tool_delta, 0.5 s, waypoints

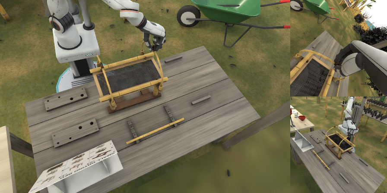R 98 808 787, 9 98 -18, 92 -1 39, 10, tips 21 50 176, 34 82 178, 9 82 178, -15 61 79, -31 60 72. Base. Camera 1189, 5 87 49, 100 -6 0

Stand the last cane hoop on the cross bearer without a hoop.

R503500514500500500490t503525491i498487495m499487494r500500500l501500500 B500500500
